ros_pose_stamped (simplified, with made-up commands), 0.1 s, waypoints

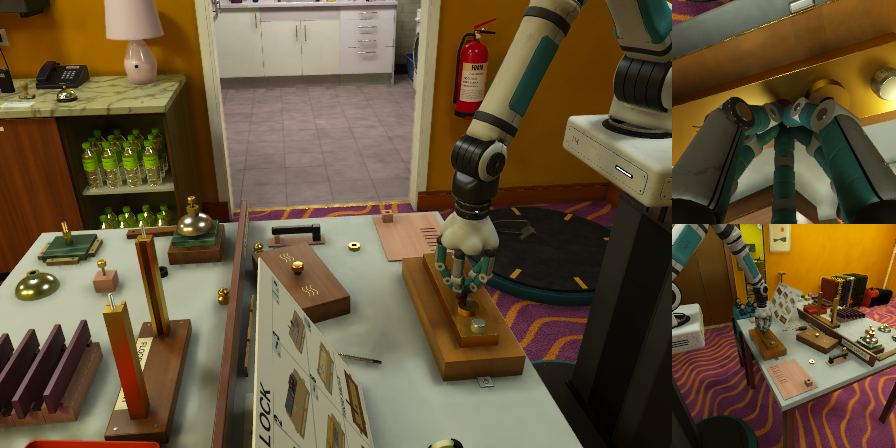R 487 213 94, 0 0 -100, 95 31 0, 9, tips 0 -12 147, 10 -3 146, 8 11 147, -7 10 147, -12 -4 147. Base. Camera 809 1014 662, -9 -88 -47, -99 11 -1
pose: {position: {x: 0.4875, y: 0.2130, z: 0.0943}, orientation: {x: 0.588, y: 0.809, z: -0.001, w: 0.000}}
gripper: {position: 0.0093}
thumb: {thumb_x: 0.0000, thumb_y: -0.0124, thumb_z: 0.1470}
index: {index_x: 0.0096, index_y: -0.0034, index_z: 0.1457}
middle: {middle_x: 0.0075, middle_y: 0.0107, middle_z: 0.1469}
ring: {ring_x: -0.0071, ring_y: 0.0104, ring_z: 0.1468}
little: {little_x: -0.0118, little_y: -0.0038, little_z: 0.1466}
base: {forward: 0.0000, left: 0.0000, turn_left: 0.000}

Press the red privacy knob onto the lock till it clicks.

pose: {position: {x: 0.4880, y: 0.2120, z: 0.0942}, orientation: {x: 0.589, y: 0.808, z: -0.003, w: 0.002}}
gripper: {position: 0.0201}
thumb: {thumb_x: 0.0000, thumb_y: -0.0194, thumb_z: 0.1471}
index: {index_x: 0.0249, index_y: -0.0072, index_z: 0.1500}
middle: {middle_x: 0.0113, middle_y: 0.0152, middle_z: 0.1469}
ring: {ring_x: -0.0110, ring_y: 0.0156, ring_z: 0.1466}
little: {little_x: -0.0175, little_y: -0.0060, little_z: 0.1466}
base: {forward: 0.0002, left: -0.0005, turn_left: 0.001}
